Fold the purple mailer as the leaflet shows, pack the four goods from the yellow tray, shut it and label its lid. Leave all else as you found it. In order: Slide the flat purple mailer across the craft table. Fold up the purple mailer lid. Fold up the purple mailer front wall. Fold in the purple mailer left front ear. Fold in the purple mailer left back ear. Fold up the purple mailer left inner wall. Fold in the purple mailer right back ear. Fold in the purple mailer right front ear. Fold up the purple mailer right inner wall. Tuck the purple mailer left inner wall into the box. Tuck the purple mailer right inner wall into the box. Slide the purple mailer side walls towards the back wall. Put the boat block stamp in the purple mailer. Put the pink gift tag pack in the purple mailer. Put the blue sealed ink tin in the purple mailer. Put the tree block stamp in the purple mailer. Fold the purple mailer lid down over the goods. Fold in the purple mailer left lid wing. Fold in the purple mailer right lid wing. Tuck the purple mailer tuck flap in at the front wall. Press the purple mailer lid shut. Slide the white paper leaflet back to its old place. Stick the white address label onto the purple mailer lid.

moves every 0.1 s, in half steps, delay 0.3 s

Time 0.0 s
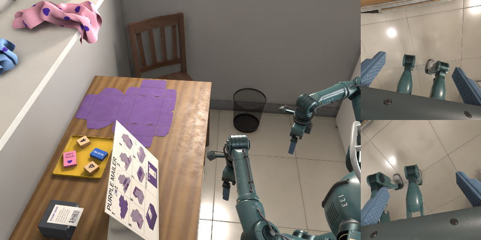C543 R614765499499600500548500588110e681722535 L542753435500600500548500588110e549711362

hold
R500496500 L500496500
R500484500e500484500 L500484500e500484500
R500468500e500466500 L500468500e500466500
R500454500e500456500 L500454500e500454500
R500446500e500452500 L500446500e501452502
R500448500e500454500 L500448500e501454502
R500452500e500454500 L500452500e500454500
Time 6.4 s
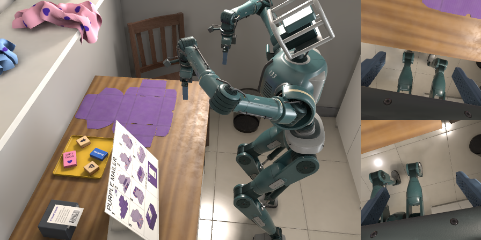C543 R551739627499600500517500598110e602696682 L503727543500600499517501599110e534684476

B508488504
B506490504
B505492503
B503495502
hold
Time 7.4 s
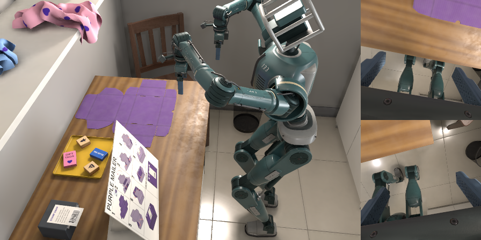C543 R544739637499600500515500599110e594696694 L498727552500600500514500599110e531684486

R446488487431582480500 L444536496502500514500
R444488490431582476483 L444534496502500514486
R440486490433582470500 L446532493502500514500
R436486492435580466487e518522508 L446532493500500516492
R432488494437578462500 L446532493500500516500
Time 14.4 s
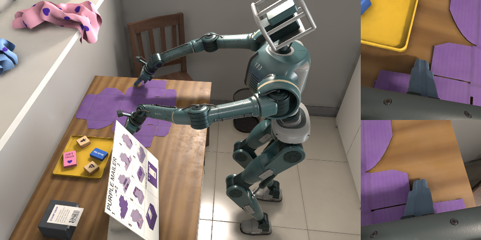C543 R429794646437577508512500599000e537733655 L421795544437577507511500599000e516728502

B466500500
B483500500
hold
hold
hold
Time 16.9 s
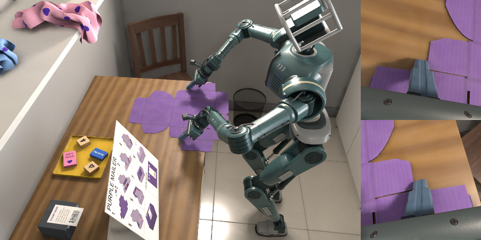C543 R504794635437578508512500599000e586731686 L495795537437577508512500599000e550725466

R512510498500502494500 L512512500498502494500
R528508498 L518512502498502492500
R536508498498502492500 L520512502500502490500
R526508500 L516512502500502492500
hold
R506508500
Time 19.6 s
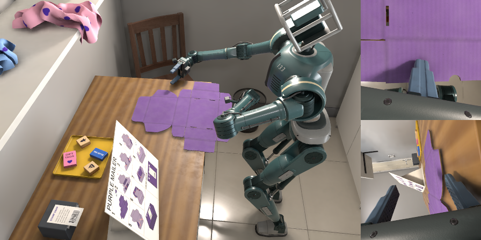C543 R480781642443506418495599511076e585758671 L552797565454587516533500594000e540732492

R489500410
R489500410
R489502408 L500500500
R492500432 L494482500
R498502466 L486452500
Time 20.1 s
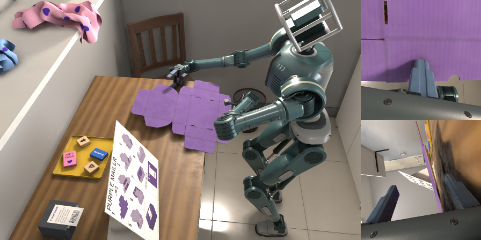C543 R476780624444498417494600501076e580764660 L551800565454587516533500594000e540734492

R500500494 L454446502506508512500e500456472
L414462505514518532500e510466450
L388492505518522542500e518488442
L386518507518522542500e522514448
L418536507512516530500e516524466
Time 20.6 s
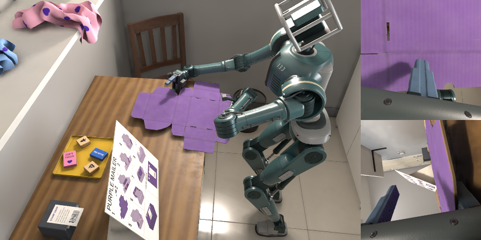C543 R475780613444498417495600501076e581768656 L545791565450584521537499593000e540729489

L464542502506508514500e510530490
L500500500500500500510
L496504502500500500505
hold
hold
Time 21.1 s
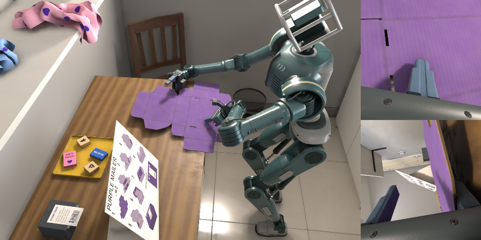C543 R475780613444498417494600501076e580767656 L526794567436567536548499587000e543729479

hold
L500500500
L492496498500500504500
L486496498502502508500
L488506498
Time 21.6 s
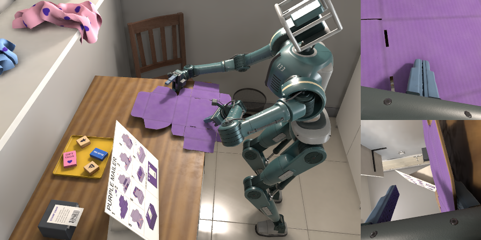C543 R475780613444498417494600501076e580767656 L526794567436567536548499587000e543729479

L496516500502500504500
L498514500
hold
L500514498498500496500
hold
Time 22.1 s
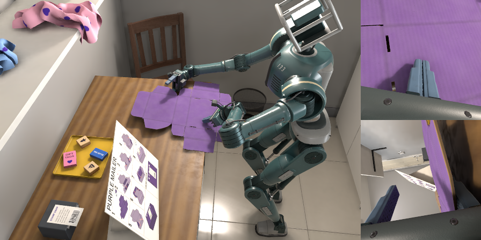C543 R475780613444498417494600501076e580767656 L524794567432563538549500587000e544731478

hold
R498492500500502500500 L500520496
R498482500500500506500 L500526496
R508460502504490522500 L502526496
R524440504508478540500
R546424500514472552500
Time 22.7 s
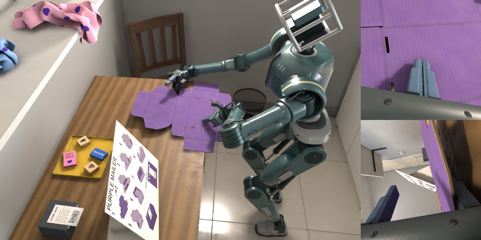C543 R475780613444498417494600501076e581768656 L524794567432563538549500587000e544731479

R568422492518470558500
R592428485524468562500e530496544 L500530494
R612442481528468564500e544500552
R624462479532470564500e558506554
R628484479532476564500e568510550
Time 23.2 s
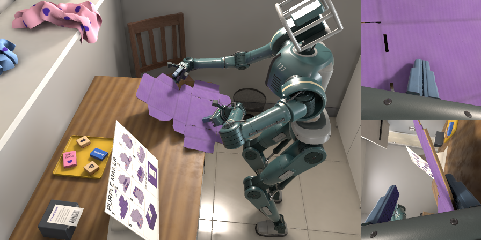C543 R485764612462489408458591507077e581766659 L524793567431561539550500587000e544732478

R626504479528482562500e582514545
R620524481522488560500e590516537
R606538483516492556500
R588544485510496548500
R576552487506496540500
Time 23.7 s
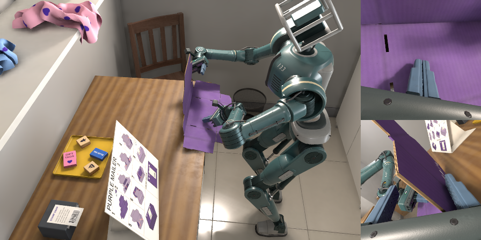C543 R516756608486503401414549513077e598767673 L524793567432562539550500587000e544732478

R564556492504498534500
R538538494502498520500
R506510498500498504500
R458468508498498478500
R418438519494500456500
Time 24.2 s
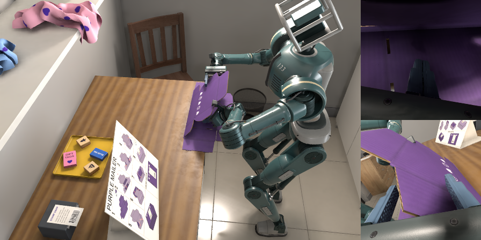C543 R540768604486507401401507514076e621773675 L523794567432562539549500587000e544732478

R394434533490502442500
R386448545486504438500e398462495
R386466561480508440500
R391484577476512442500
R405502593476516448500
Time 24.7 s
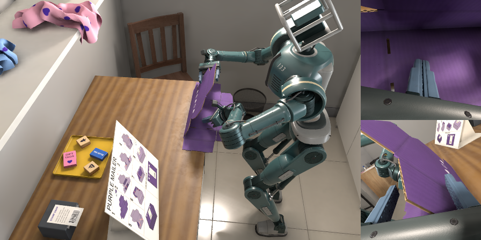C543 R528760608488506401405530513076e608770675 L523794567432562539549500587000e544732478

R423510599480516458500
R456510566486510474500
R482506526
hold
hold
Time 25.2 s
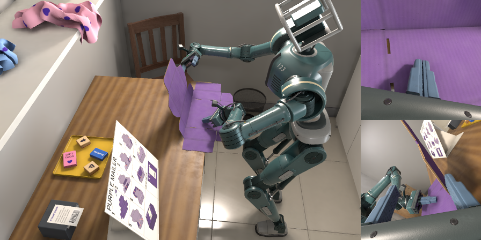C543 R503755628480493402432572509076e589762672 L524794567432562539549500587000e544732478

hold
hold
R498504500
R496506502
hold
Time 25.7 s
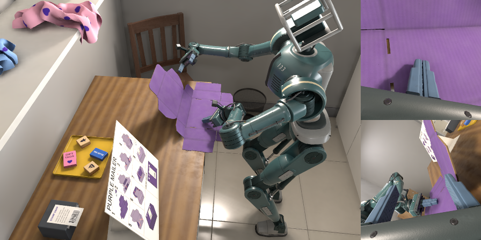C543 R501756632478492403435575509076e587761671 L524794567432562539549500587000e544732478

hold
hold
R542498508508502492503 L504500494496502494500
R582498509516504482510e603498571 L510478494496506494500e498466490
R580504485534510462500 L530462496496504494500
R552514450550514444509 L556462494496500492500
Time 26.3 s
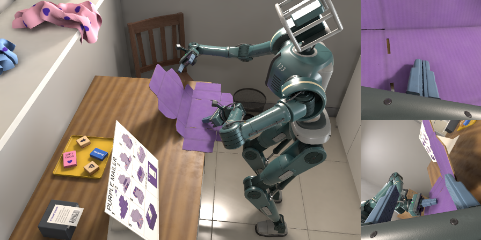C543 R500756632478492403435575509076e587761671 L524794567432562539549500587000e544732478

R532522432558516434500 L574482491492496484500
R527524430560516432507 L582502493488494476500e486498530
R526532432564516436500 L586510497486494472500e482498542
R524542432568518442500 L586510495486494472500e484502546
R518558430574516453500 L584510495486492472500
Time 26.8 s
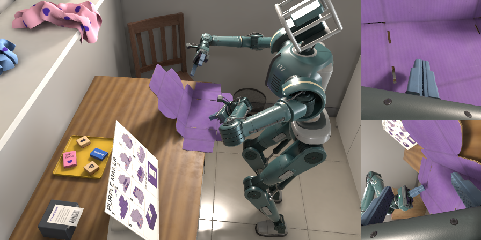C543 R515759624473534410469586541095e604751687 L534787565437569537550500586000e544727478

R512574430578512465500 L584514495486492472500
R506586430580506477500 L576526495488494476500
R504590436576502485503 L560540496490496480500e500536536
R502596452560500492500 L528560498494496486500e504534518
R502602468540500496500 L502568502498498494500e508532504
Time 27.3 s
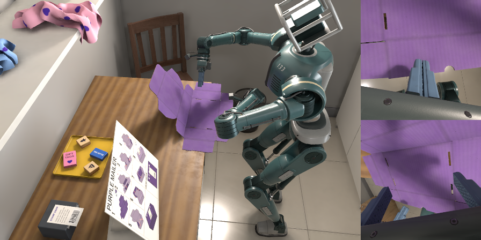C543 R521772606493589454513546588102e581740679 L557790563455586523545500589000e540729490

R504584484518500498500 L492548502
R508558494 L494516502
R506536500500500500500 L482492502502500506500
R506536500 L464478504504500510500
L462456506
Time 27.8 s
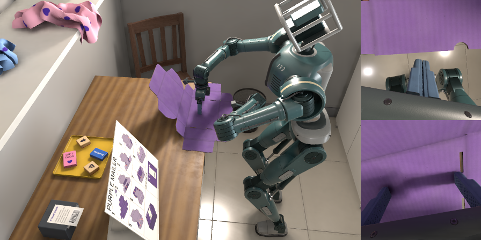C543 R521795595500600500516500599105e564743657 L563803563463591517542500591000e541737494

L468440506
L452432510502494502500e492446492
L434436516502486504500
L418454519502480506500
L410476517504478508500
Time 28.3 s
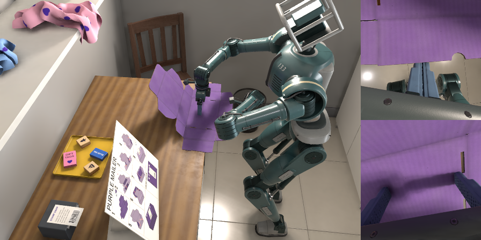C543 R521795595498600501517499599105e564743657 L559795563460590519543500590000e540732492

L408500513508484522500
L410516509510490534500e502510502
L440516504506494528500
L476506502502498510500
L510494498494500480500
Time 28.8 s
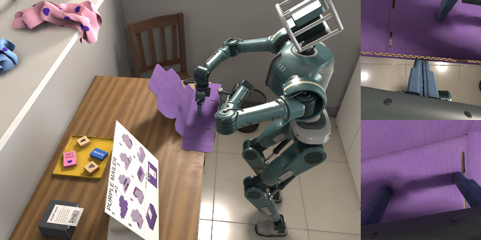C543 R521795595498600501517499599105e564743657 L541786567451586515529500596000e539725491

L534486496488502456500
L548484496486504446500
L550486498488508448500
L530490500492508466500
hold
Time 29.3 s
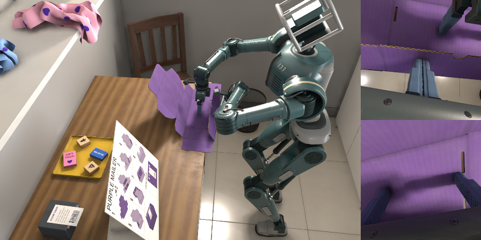C543 R521795595499600501517499599105e564743657 L538786567453588512527501596000e539724491

L500500502500500496500
hold
hold
hold
hold
